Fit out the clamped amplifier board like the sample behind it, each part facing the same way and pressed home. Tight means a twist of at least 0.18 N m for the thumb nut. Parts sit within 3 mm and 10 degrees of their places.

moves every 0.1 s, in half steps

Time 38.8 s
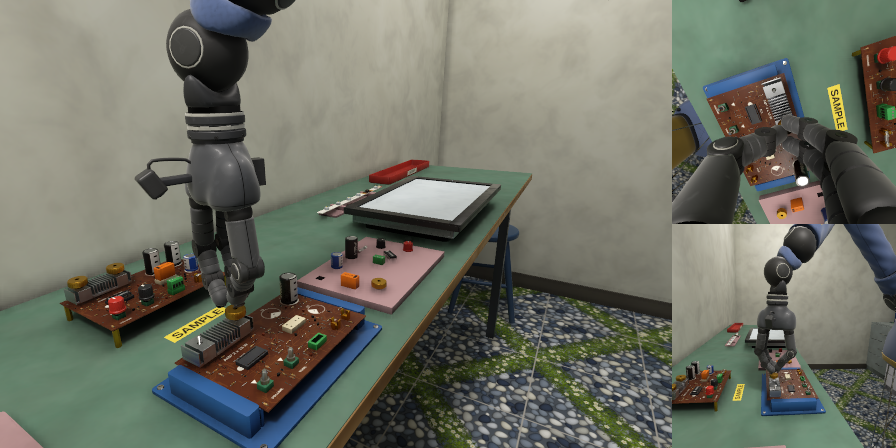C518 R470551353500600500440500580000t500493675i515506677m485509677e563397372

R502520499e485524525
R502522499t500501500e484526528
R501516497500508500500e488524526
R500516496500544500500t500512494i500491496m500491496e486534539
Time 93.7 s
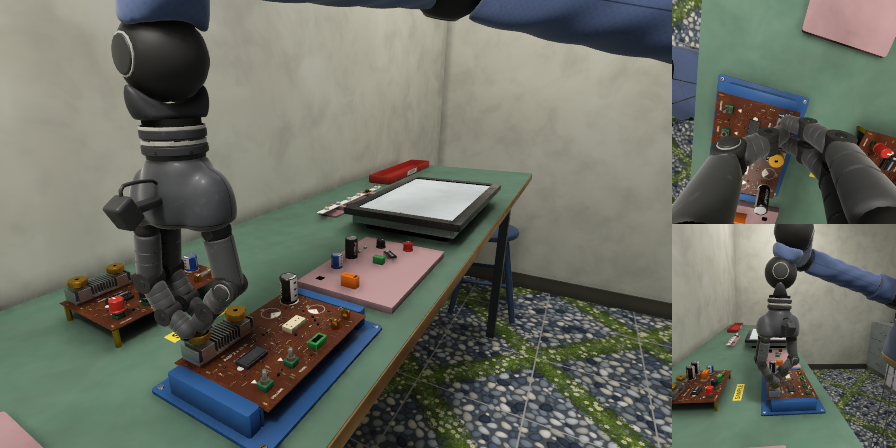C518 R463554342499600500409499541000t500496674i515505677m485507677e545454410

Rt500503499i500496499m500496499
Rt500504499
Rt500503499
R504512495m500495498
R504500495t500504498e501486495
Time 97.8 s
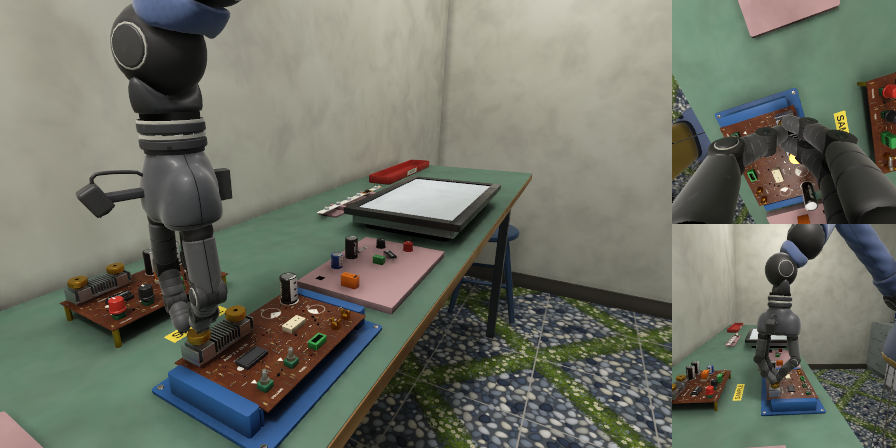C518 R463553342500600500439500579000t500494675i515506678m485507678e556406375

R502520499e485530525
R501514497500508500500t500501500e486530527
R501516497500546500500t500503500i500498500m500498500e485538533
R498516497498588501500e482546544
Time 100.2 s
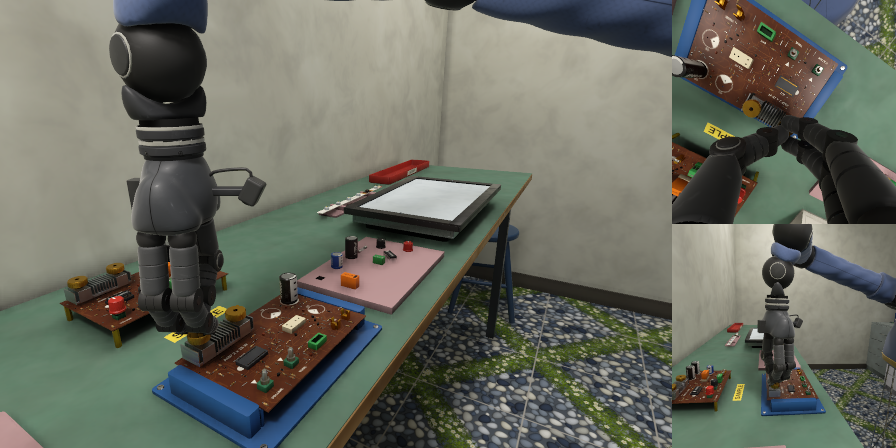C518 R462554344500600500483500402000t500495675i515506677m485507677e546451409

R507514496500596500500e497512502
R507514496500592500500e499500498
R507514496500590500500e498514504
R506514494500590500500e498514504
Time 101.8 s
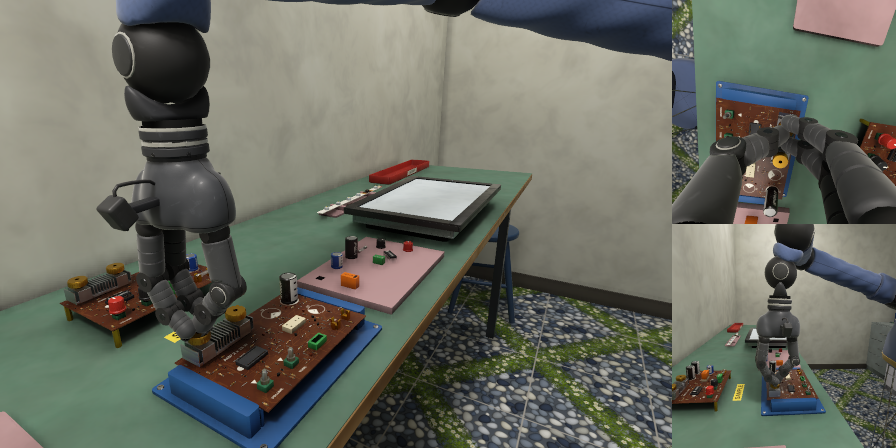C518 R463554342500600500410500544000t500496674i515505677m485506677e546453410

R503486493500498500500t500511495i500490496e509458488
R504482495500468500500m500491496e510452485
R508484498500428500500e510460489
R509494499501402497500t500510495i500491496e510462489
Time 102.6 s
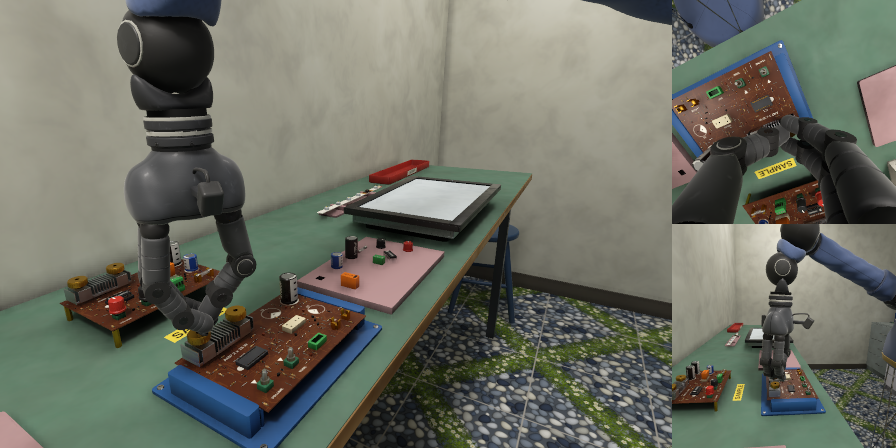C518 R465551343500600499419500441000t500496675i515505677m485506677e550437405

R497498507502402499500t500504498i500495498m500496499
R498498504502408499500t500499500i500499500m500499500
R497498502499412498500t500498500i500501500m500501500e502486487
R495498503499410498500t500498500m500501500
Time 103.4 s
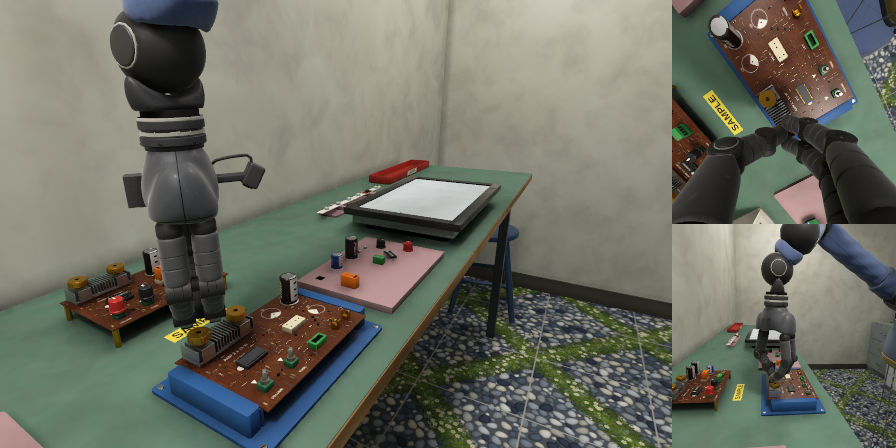C518 R462551344501600500545500411000t500493675i515506677m485507677e552423394

R493498497499390498500t500500501
R493498497500388500500e504462453
R494498494500388500500
R496496493500388500500
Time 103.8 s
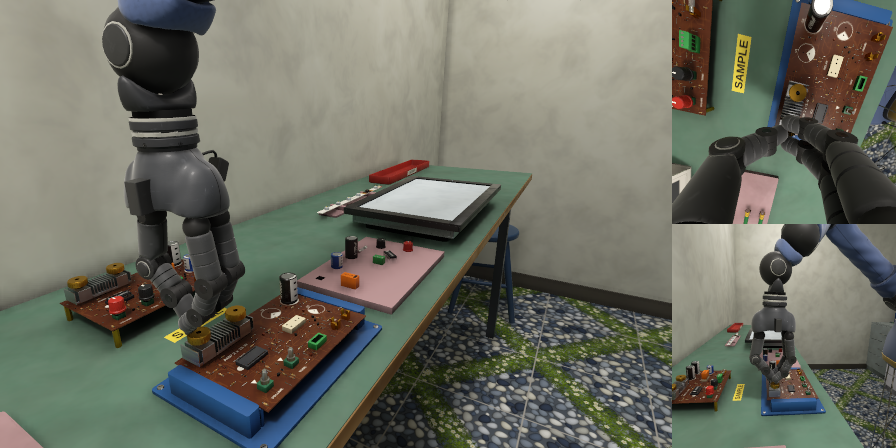C518 R461551344500600500596500471000t500494675i515506677m485507678e553414384

R496498493500394500500e503468451
R499498494500404500500i500499500
R500498493502412499500e501484467
R500498493500414500500e499496487
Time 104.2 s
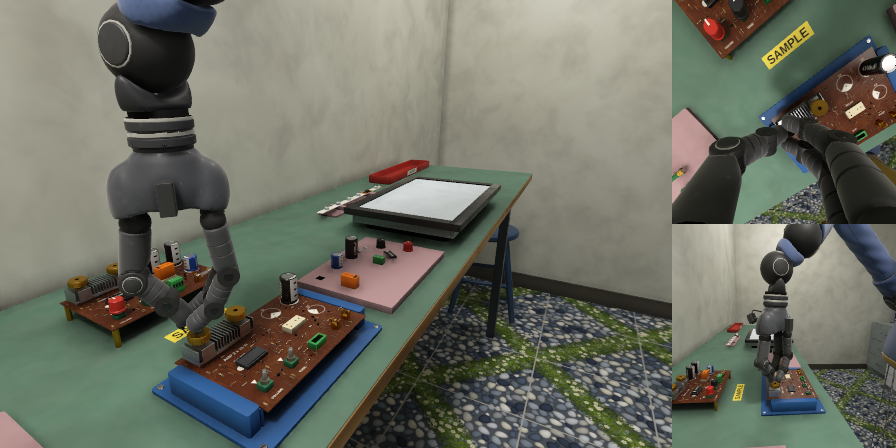C518 R461552342500600501592500538000t500494676i515506678m485507678e554408375

R500498493499414498500e498502497
R503496493499416498500e497506507
R505498492500416500500e498504504
R506498494500414500500e499504505
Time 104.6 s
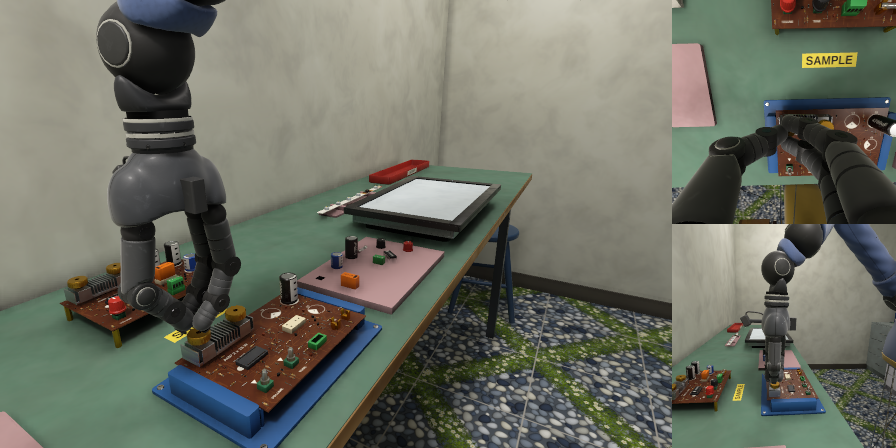C518 R461551341500600500554500584000t500494676i515506678m485507678e555408375

R507498496502414499500e499506505
R507498496502414499500e498504504
R507498496500414500500e499500498
R507498496499414498500e499498498
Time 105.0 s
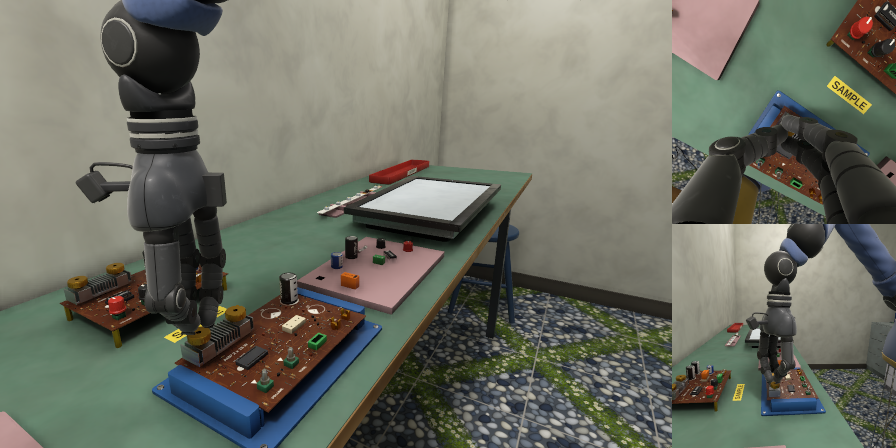C518 R462551340499600500494500600000t500494676i515506678m485507678e555407375

R508498498501414497500e501500497
R508498498502416499500e500500500
R508500498500424500500e499506505
R504510500499452498500e491516517
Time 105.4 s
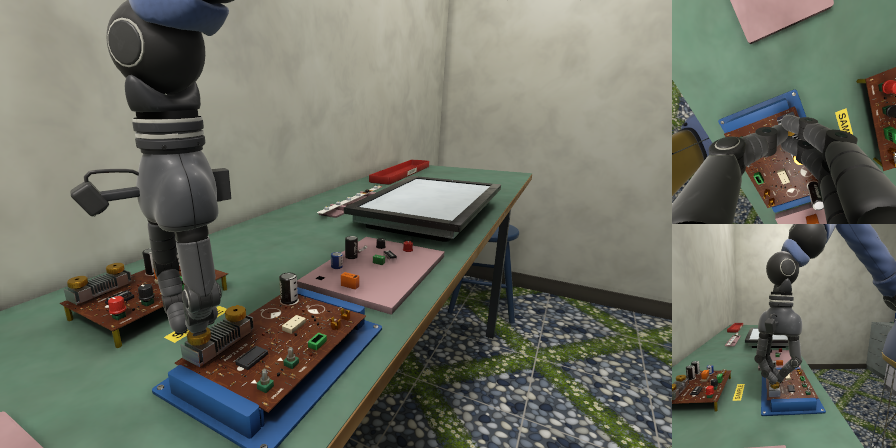C518 R463552340499600500442500581000t500494676i515506678m485507678e556406375

R503520501e485526521
R502522499500498500500e485524514
R501518497501510502500t500501499e488522512
R500518496500550500500e484534524
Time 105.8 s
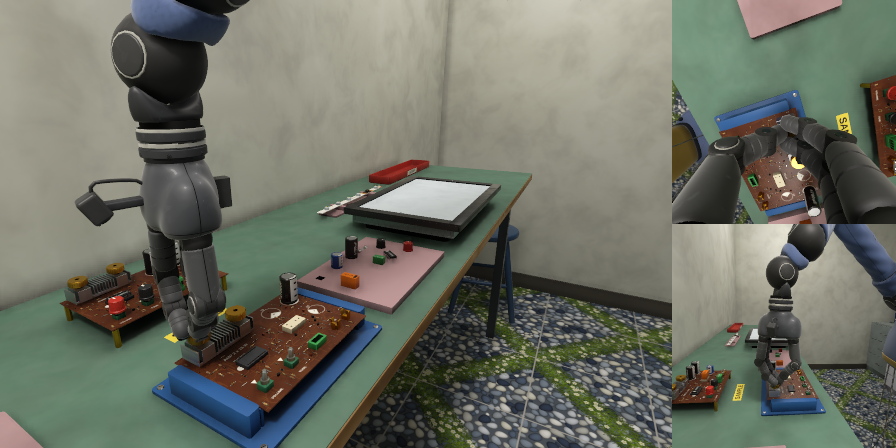C518 R463554341499600500444499583000t500493675i515504676m485505676e554409377

R495518496500590500500
R493518497498610501500t500501500
R493518497498614501500t500501500
R495516499498616501500
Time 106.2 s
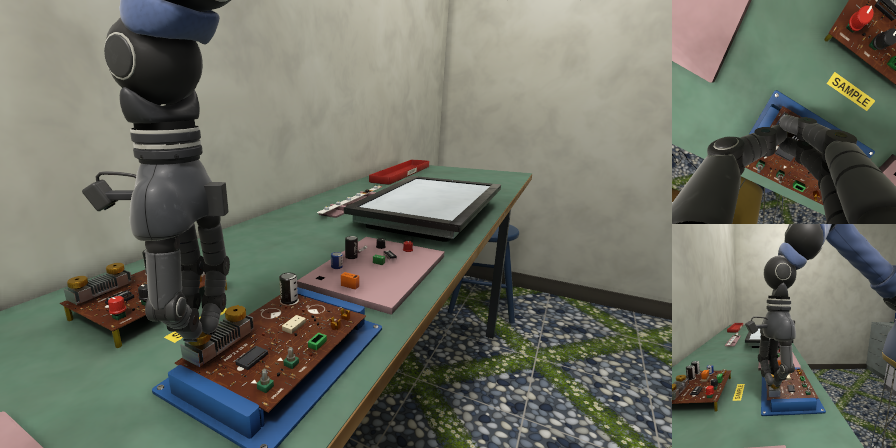C518 R462554341500600500517500599000t500493675i515504676m485505676e552417386

R493516500501616502500i500502502
R494516501501614502500t500501500
R494516501499612503500
R496518505499610503500i500502501
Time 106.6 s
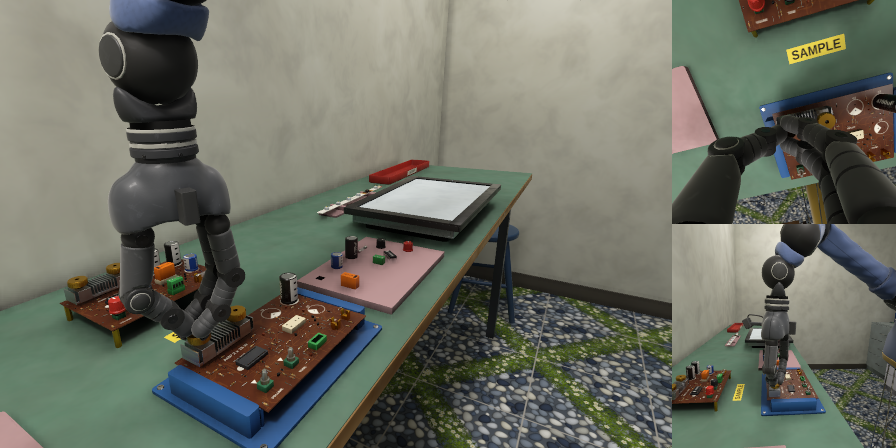C518 R461554342500600500583500557000t500493676i515505676m485506676e549427394

R499518505501602502500e488550531
R499520505501594502500e491536520
R500520504501594502500e491534517
R500524504501602502500e491544524
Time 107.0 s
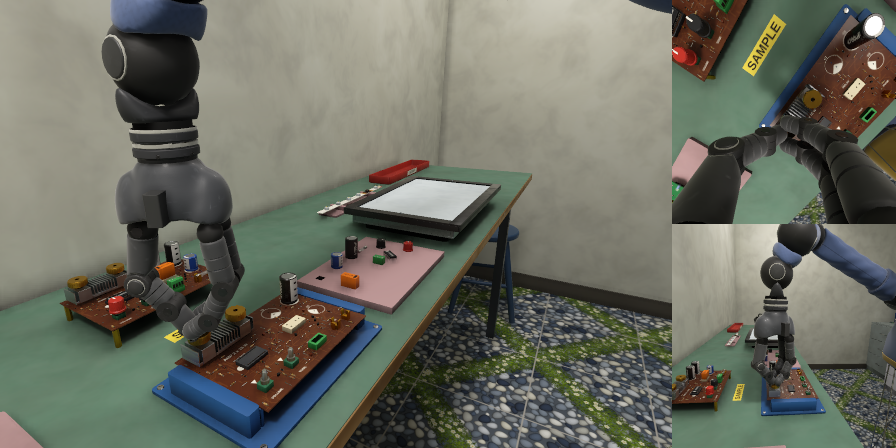C518 R461554343500600500600500491000t500493676i515504676m485505675e548433399

R503526505501608502500t500500499e490554530
R503528505501608502500t500513493i500492497m500492497e488558531
R505530504501608502500t500525485i500483492m500483492e489558528
R505530504501606502500t500531480i500478489m500478489e489556525
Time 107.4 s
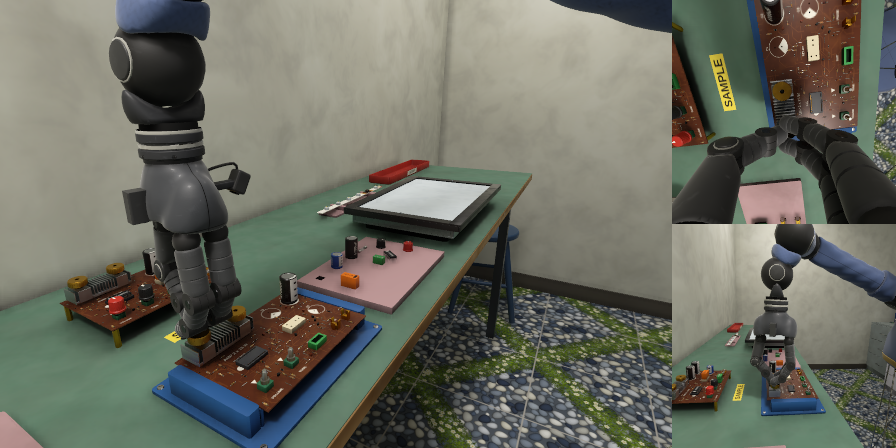C518 R462554344499600500566500425000t500494674i515503674m485503674e547441405

R509530504500606500500t500531481m500479490e491556524
R511530503500606500500
R512530500500604500500
R512530497500602500500
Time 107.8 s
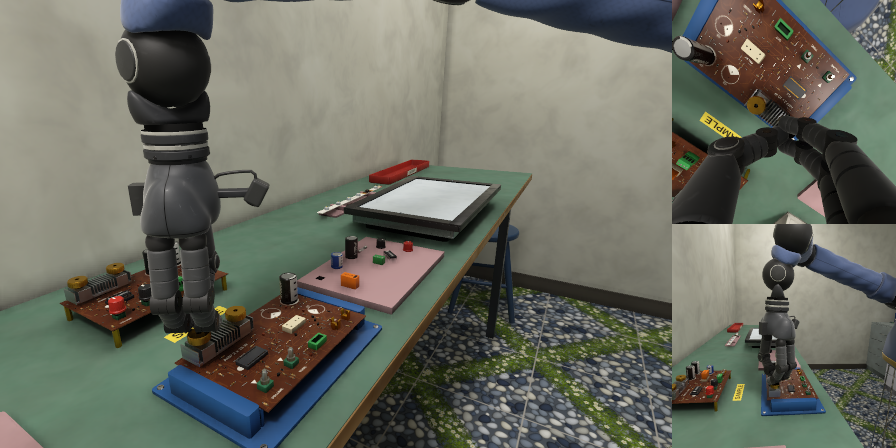C518 R463555344499600500498500400000t500495674i515502674m485502674e547449409

R511530496499598498500
R513530495499594498500e492530507
R512530493499592498500e497506499
R511528491500592500500t500530482e496514500
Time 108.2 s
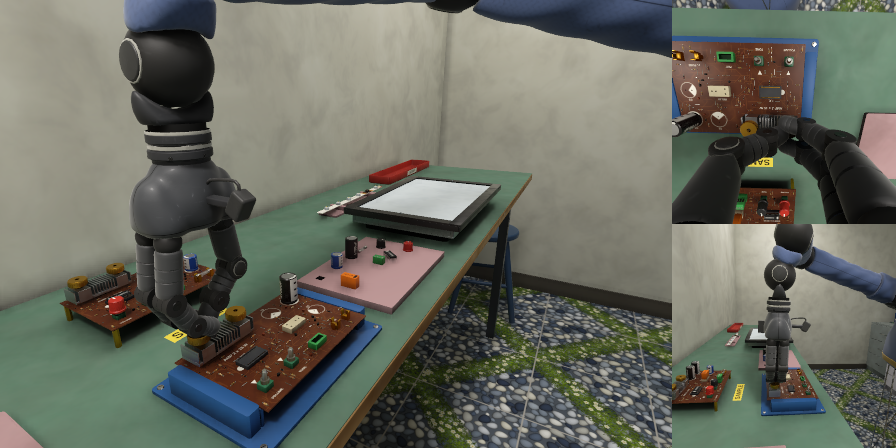C518 R464555344499600500437499422000t500495674i515502674m485503674e546451410

R510528489499590498500e491536505
R509528488499590498500e494520501
R506530487497590499500e495512499
R505530485498592501500e491526501
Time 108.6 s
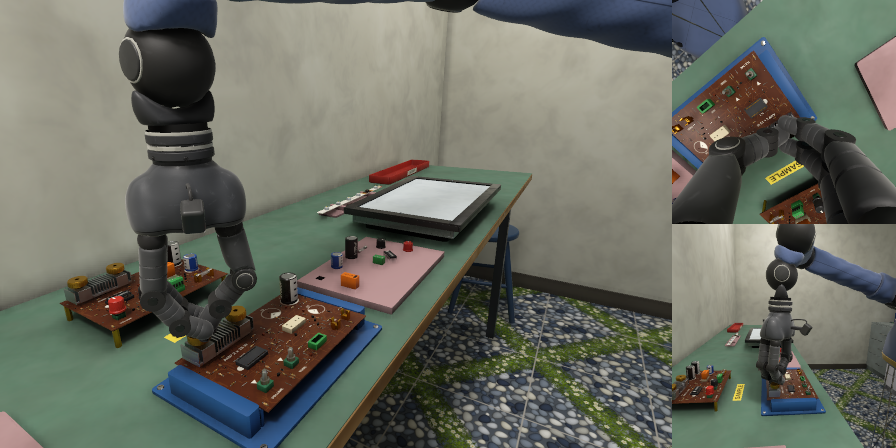C518 R464555343499600500403499475000t500495674i515501674m485504674e546451410

R505530485497592499500e490542506
R502530485497592499500
R500530484497592499500e491530501
R497528483498570501500e495506496
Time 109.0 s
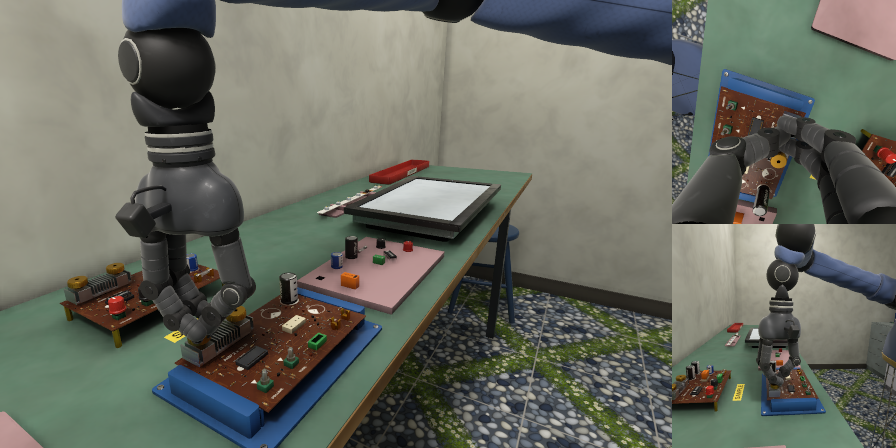C518 R465555343500600500407500537000t500497673i515501674m485503675e545455410

R496528486498534501500e499500498
Rt500527483e497512502
hold
hold
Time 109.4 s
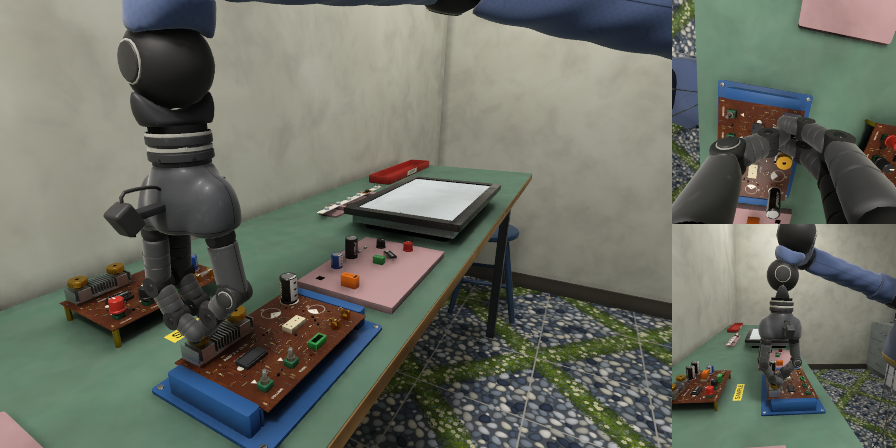C518 R465555342500600500410500544000t500497673i515501674m485503675e545453409

R496520489
R496508489e502490496
R496494489e505470490
R497480490e510452485
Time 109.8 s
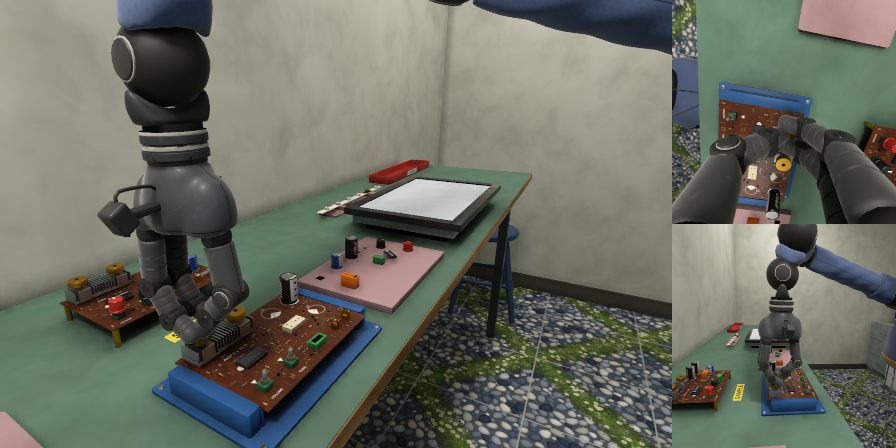C518 R464554341500600500410500544000t500496674i515502675m485502675e546449408

R503466501500502504500t500523486i500484492m500485492e523438496
R515454514499498510500t500505495i500499498m500499498e539438519
R529456536501492521500t500486501i500516502m500515502e559456560
R543468560503488533500t500480502i500520503m500519503e584474601
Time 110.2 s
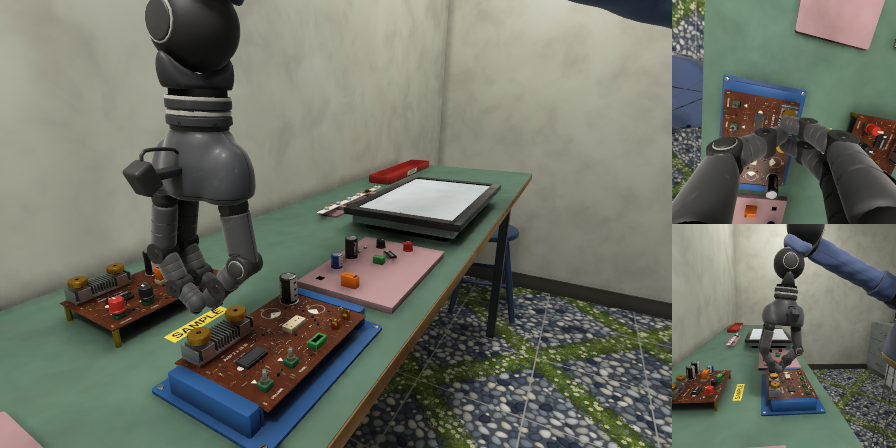C518 R467546346490599501409490541000t500491674i515508675m485509675e554437411

R554478577506484541500e605484621
R561484587510482543500t500490502m500510502e617490621
R567488593513480541500e622494613
R569494596519480535500
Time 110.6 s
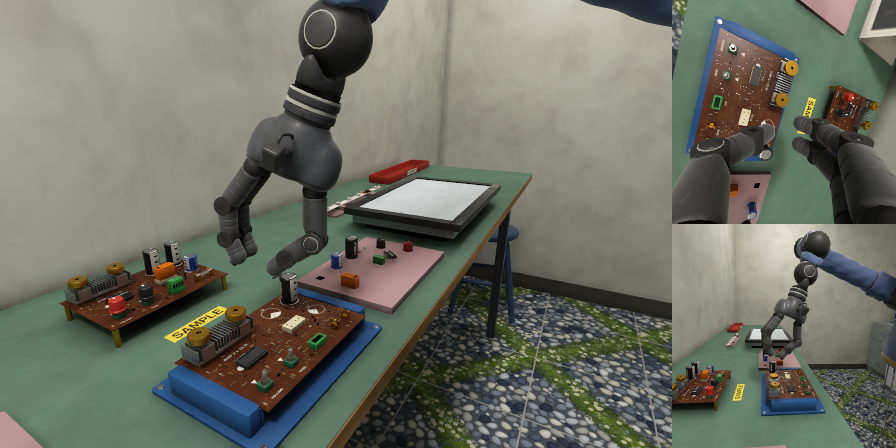C518 R480543365460592505412460527023t500476676i515522678m485522678e577433435

R567500600521480527500
R564504599521482511500e598506570
R563504602521484499500e590498553
R561504598521484492500e583498546
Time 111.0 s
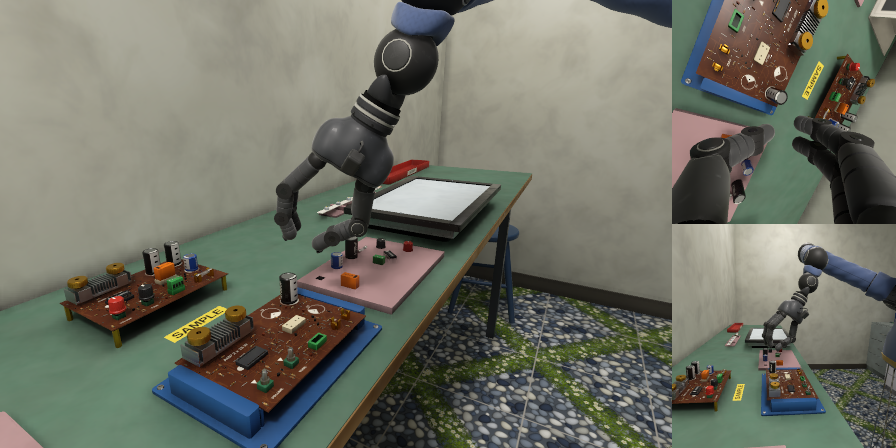C518 R493544387452587512414450508023t500476676i515522678m485522678e598433450

R564508599520484490500e585504545
R563510602519484489500e586506542
R563510602517484485500e584508538
R562512603512482474500e572508531
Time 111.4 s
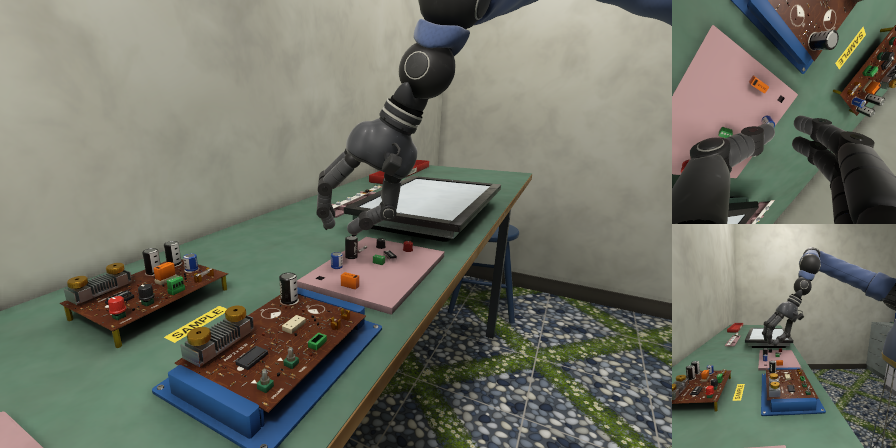C518 R507546408457589517410458492023t500476676i515522678m485522678e616434459

R559516602503482463500e558498519
R556520602497482455500e542490508
R555522600490482452500e526496505
R552528590485482455500e510512508
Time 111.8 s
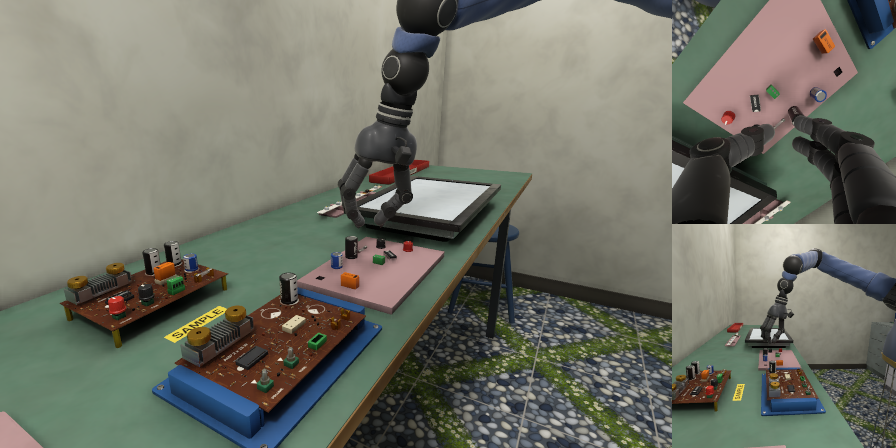C518 R519551430484598509403486479023t500476676i515522678m485522678e627433462

R545532578482484462500e496520509
R530534554486490473500
R518530529493494485500
R508516509499498494500
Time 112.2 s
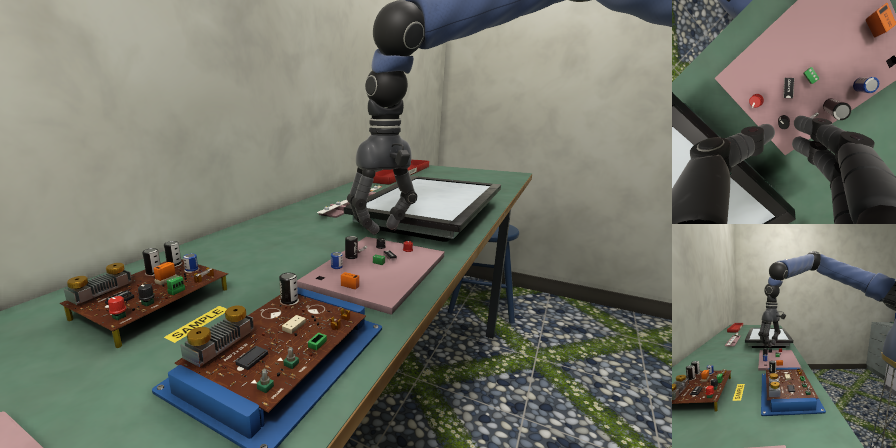C518 R525559440499600499404499472023t500476676i515522678m485522678e626437463

R503502501501500497500
hold
hold
hold
hold
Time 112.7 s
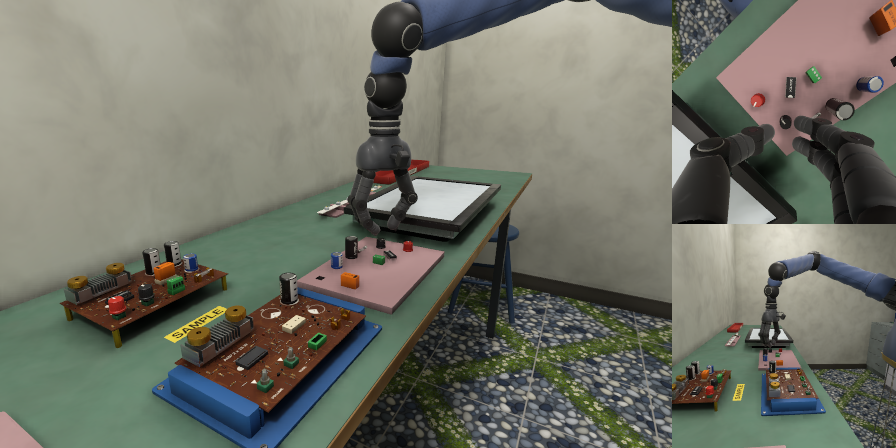C518 R525559440500600499404500472023t500476676i515522678m485522678e625437463

R498498497
R497498495
hold
hold
R501500497
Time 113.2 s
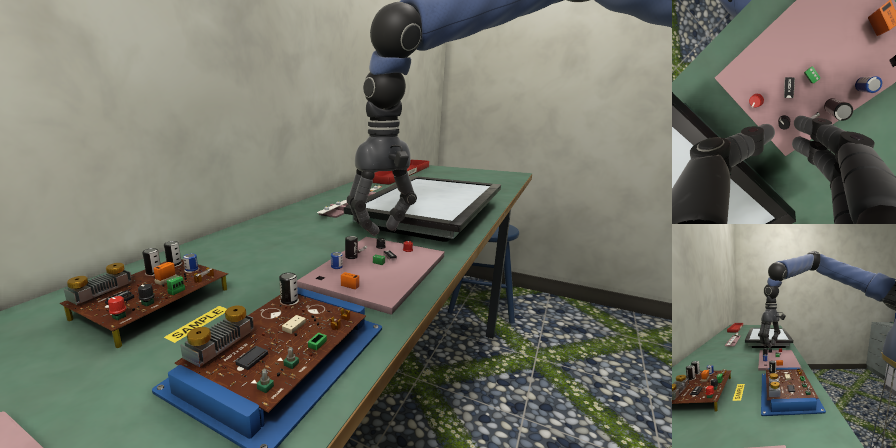C518 R525559440500600499404500472023t500476676i515522678m485522678e625437463

R501512497500494500500
R502524496502490499500
R501530497502492499500
R501526497500496500500
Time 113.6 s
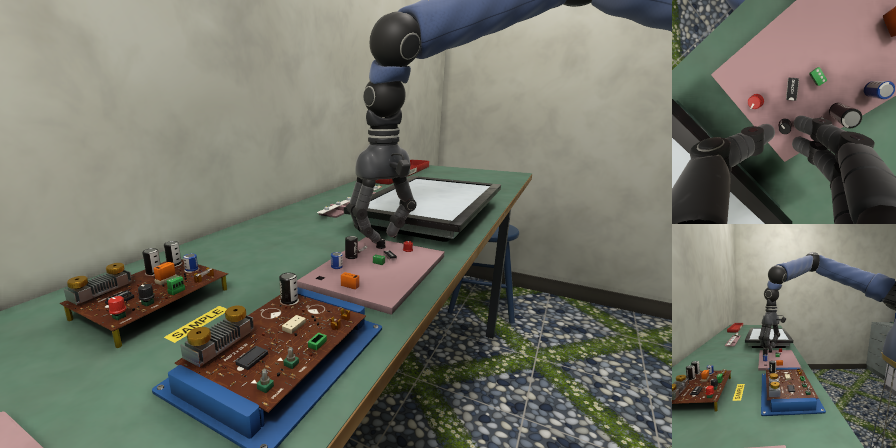C518 R525563440500600500405500468023t500476676i515522678m485522678e623439464

R501520497
R501514497e498510504
R501506497e498504501
hold
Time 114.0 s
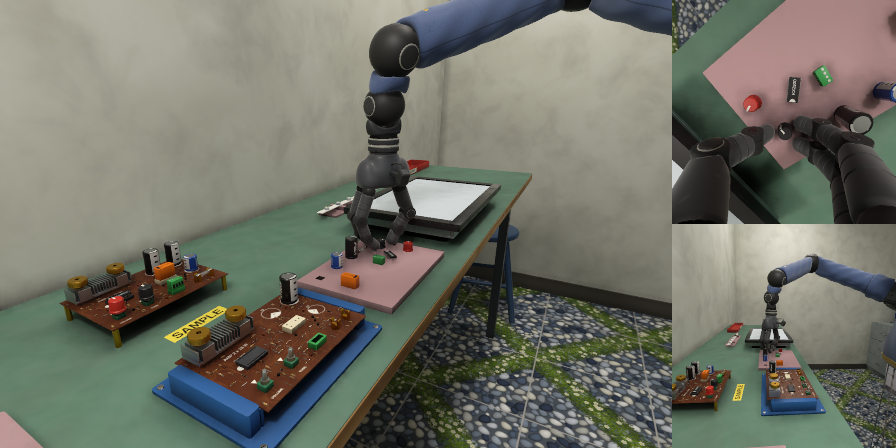C518 R525567440500600500406500467023t500476676i515522678m485522678e623441464

hold
Rt500504500i500496500m500496500
Rt500505500i500495500m500495500
Rm500495500
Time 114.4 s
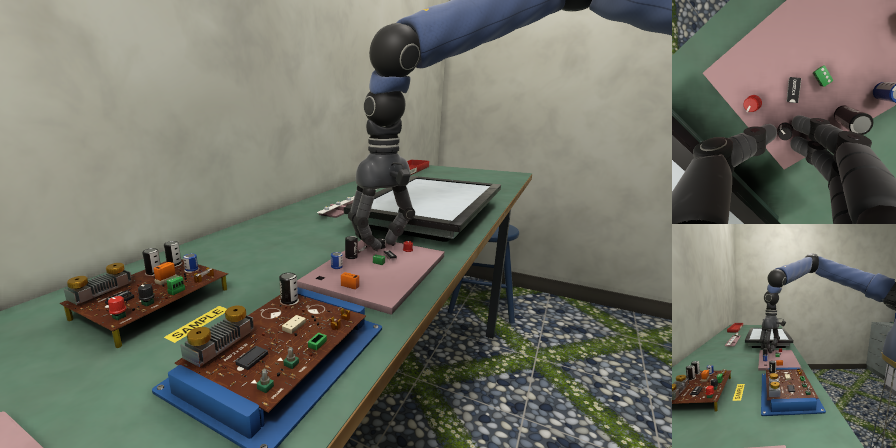C518 R525567440500600500406500467016t500480676i515519678m485519678e623441464

Rt500505500i500495500m500495500
Rt500505500i500495500m500495500
Ri500495500m500495500
Rt500499500i500495500m500495500
Rt500503499i500498499m500498499
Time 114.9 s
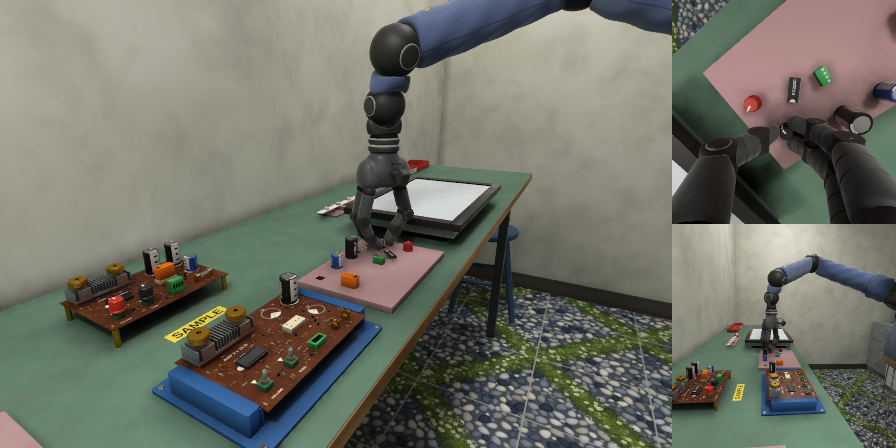C518 R525567440500600500406500467009t500483677i515514678m485515679e623441464

Rt500508497i500496498m500495498
Rt500513495i500494497m500493497
Rt500512495i500493497m500492497
R499488498t500511496i500492497m500491497
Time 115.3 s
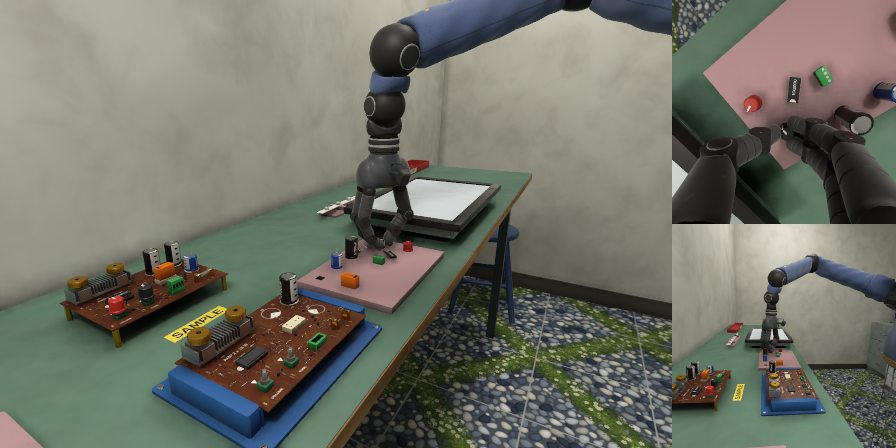C518 R525567440500600500406500467005t500486676i515513678m485514678e623441464

R501476497
R501466497t500510496i500491497
R501464497
R499476498
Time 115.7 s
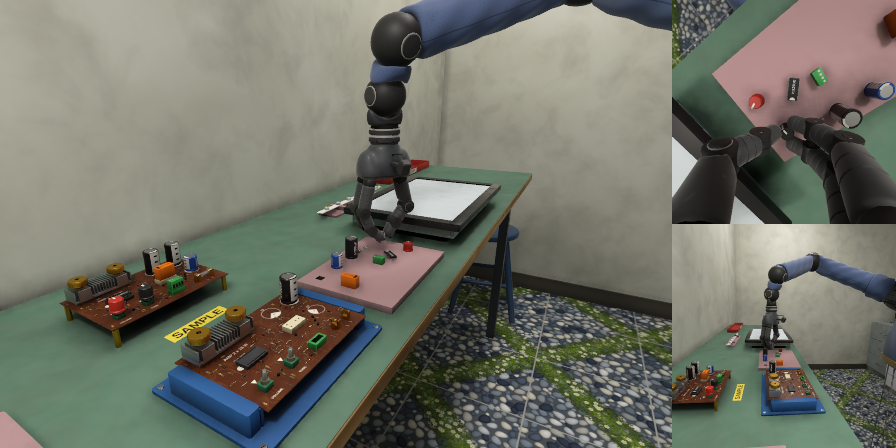C518 R526562440500600500406500467005t500486676i515513678m485513678e624438464

hold
hold
R492478475500480500500
R482458450500458500500e477466477
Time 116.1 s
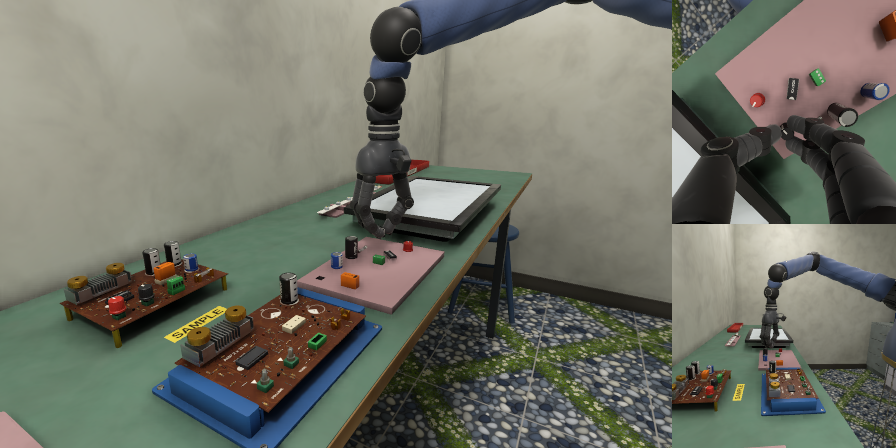C518 R525560438500600499407500463005t500486676i515513678m485513678e624437463

R469452418502432499500e454454462
R463464399501414497500e438456455
R458474388498404497500e429462452
R456478389498402497500e427464448
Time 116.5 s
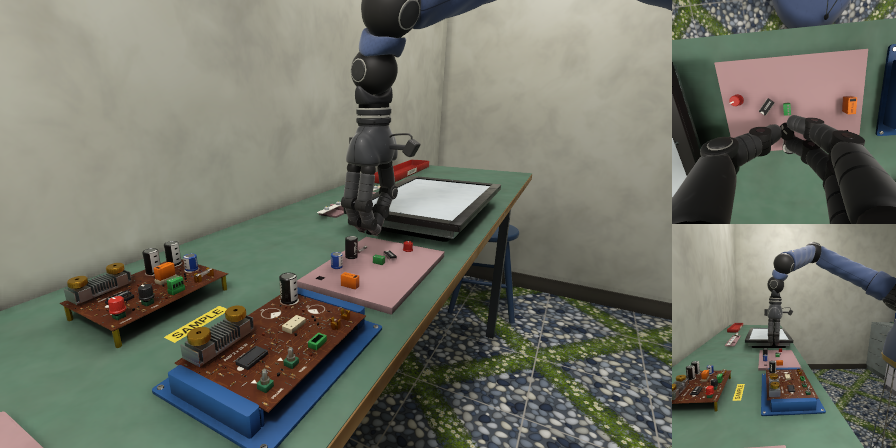C518 R518552419501600500443501418005t500486676i515513678m485513678e612427454

R458482388498400497500e428466445
R457484386496400498500e427468441
R457486386496400498500e428472438
R457488386497400499500e429474436
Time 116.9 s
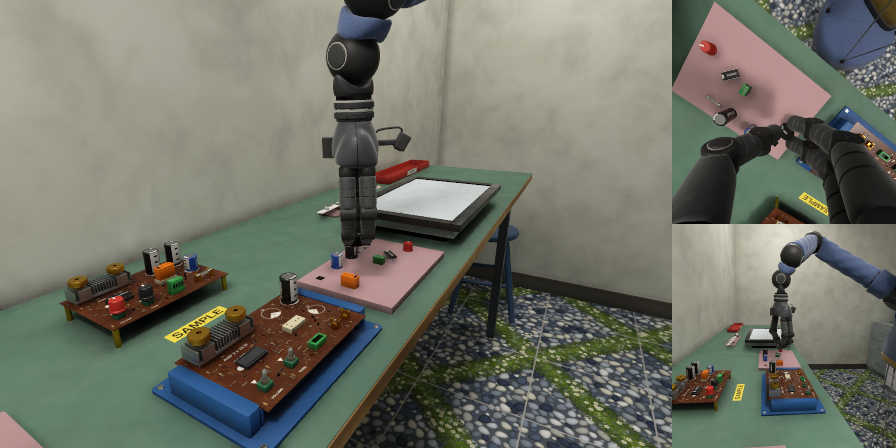C518 R509549396502600500511500401005t500486676i515513678m485513678e597419440

R459494385497400499500e428476431
R458494388496402498500e431476427
R458496388496400498500e432478422
R458498388496400498500e434480418
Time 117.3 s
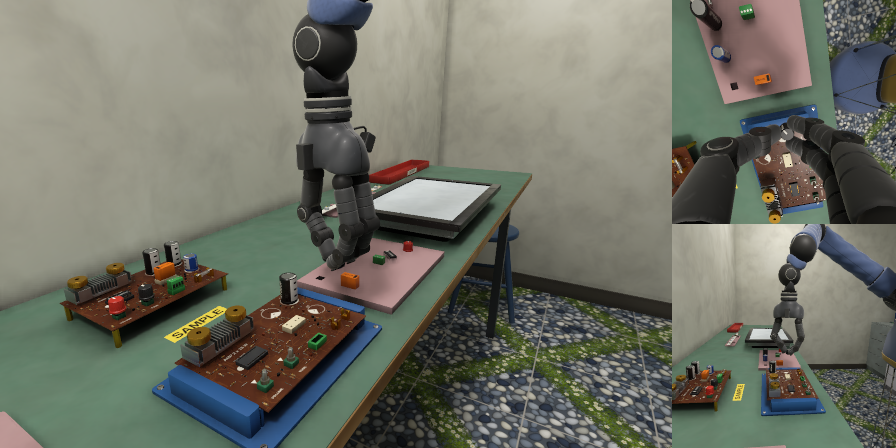C518 R500548373504600500574497433005t500486676i515513678m485513678e582413424

R457502386495400499500e434484414
R458506388495402499500e438486412
R459512394495406499500e440492412
R465518402496416500500
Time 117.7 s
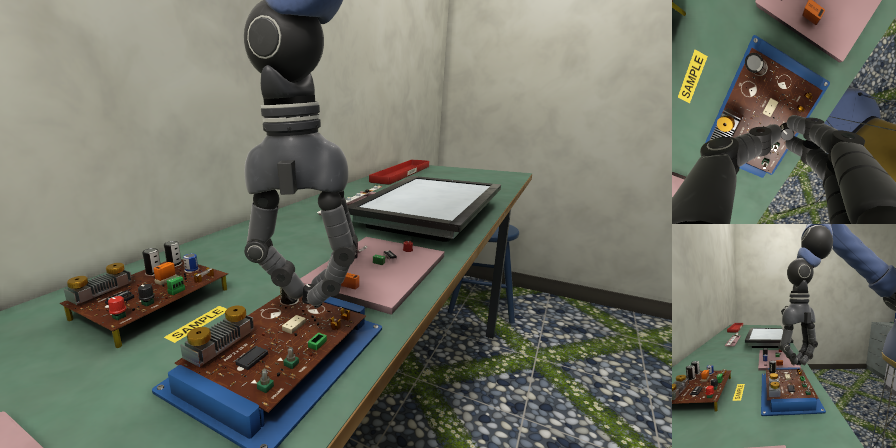C518 R491549350505600500600495498005t500486676i515513678m485513678e568409404

R474524429496438500500
R485526455498462501500
R494516483498482501500
R499504494
